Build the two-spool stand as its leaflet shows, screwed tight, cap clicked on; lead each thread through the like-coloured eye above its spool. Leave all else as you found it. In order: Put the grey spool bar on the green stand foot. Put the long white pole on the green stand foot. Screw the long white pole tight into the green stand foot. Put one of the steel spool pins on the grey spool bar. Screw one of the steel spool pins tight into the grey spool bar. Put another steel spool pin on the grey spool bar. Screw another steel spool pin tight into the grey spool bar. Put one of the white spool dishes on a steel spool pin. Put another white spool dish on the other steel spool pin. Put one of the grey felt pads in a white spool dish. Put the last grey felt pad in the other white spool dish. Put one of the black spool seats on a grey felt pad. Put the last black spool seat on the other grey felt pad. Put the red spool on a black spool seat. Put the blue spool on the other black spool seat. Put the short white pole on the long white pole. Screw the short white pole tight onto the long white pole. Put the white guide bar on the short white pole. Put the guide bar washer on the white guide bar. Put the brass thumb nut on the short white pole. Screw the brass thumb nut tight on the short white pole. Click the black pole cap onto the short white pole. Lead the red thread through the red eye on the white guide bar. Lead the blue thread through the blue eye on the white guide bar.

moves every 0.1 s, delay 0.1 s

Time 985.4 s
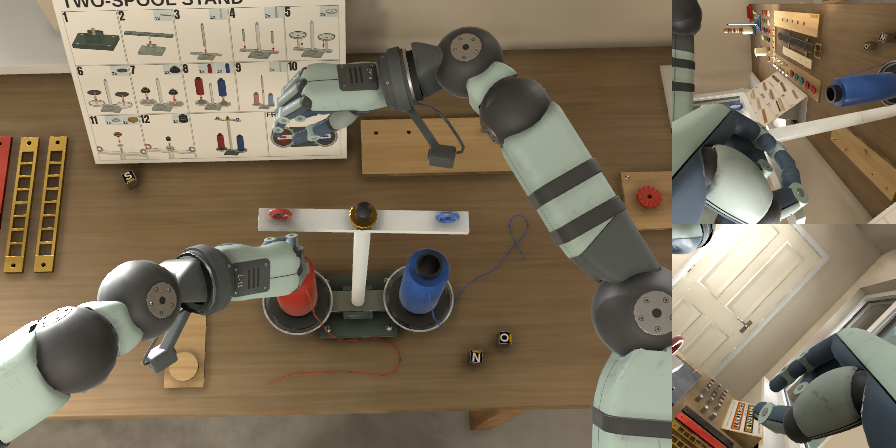C570 R485688344438577484422437499006t513526604i513552605m505537563r492534556e569677291 L480697315505579562400501507000t514467590i516457591m506464560r492466553e398658248

L501500498
L501502491
L502503481
L508504474499496499500t501500500i500499500e497501496
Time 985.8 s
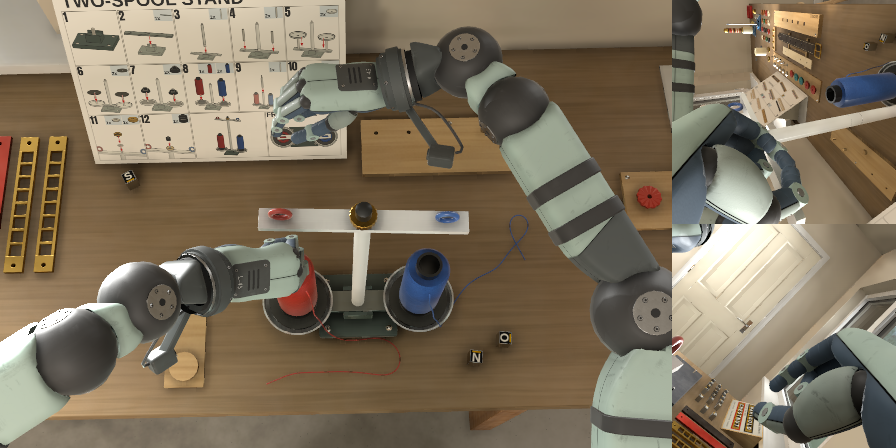C570 R484688344438577484422437499006t513526604i513552605m505537563r492534556e569677291 L480698313505579562400501507000t514467590i516457591m506464560r492466553e398658248

L516504472498491497500t500503500i499495500m500500502r500500501e504494499
L523502481497486496500t500506501i499491501r500500502e515484506
L528498494496483495500t500506500i499491500r500500502e526476513
L530497504496482494500m500500501
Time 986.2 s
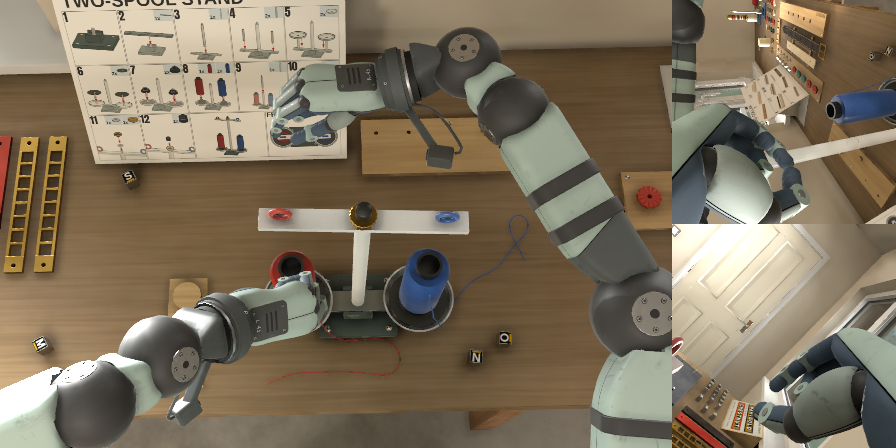C570 R484688344438577484422437499006t513526604i513552605m505537563r492534556e569677291 L486699304501580560400505495000t515470590i516453591m506464561r492466554e399655247

L530497506496482494500
L528497506496482494500
L528497505496482494500
L526500504496482494500
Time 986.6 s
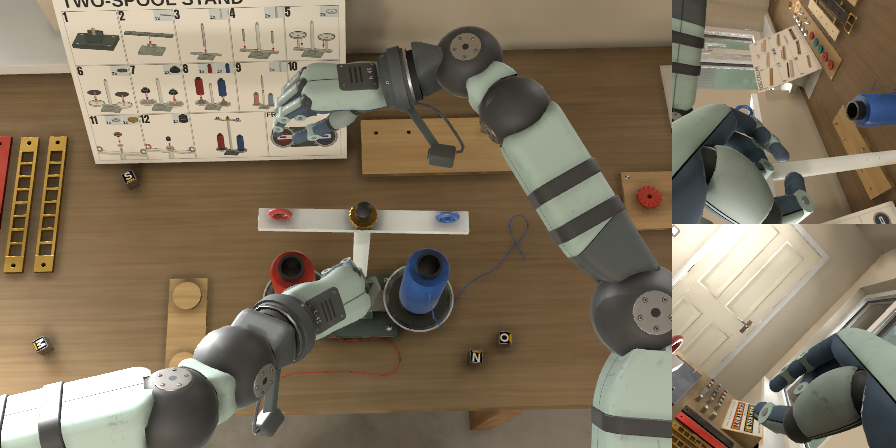C570 R484688344438577484422437499006t513526604i513552605m505537563r492534556e569677291 L498699306493584554406512469005t515474590i515447591m506464562r492466555e415644253

L524503504496482494500
L521508505497482494500
L519512505497482494500
L515519503496482494500
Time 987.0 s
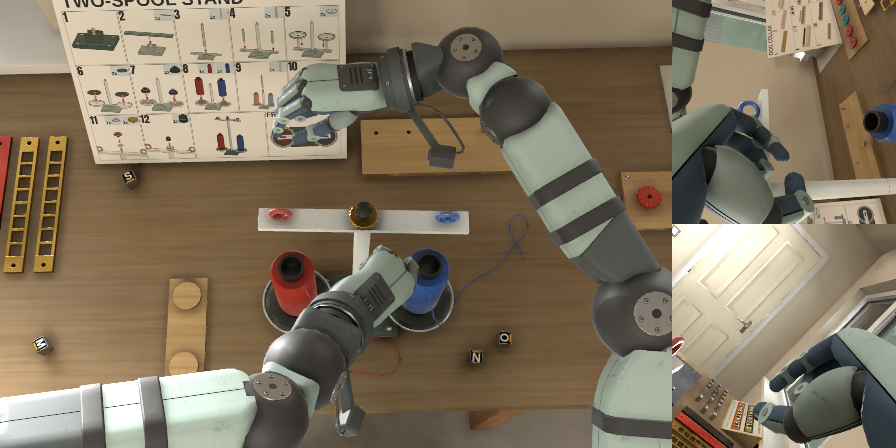C570 R485688344438577484422437499006t513526604i513552605m505537563r492534556e569677291 L508700308487588546419517444006t515474590i515447591m506464562r492466555e433636256

L510525502496482494500e537502515
L503535501496482494500
L498545500496482494500
L494552500496483494500
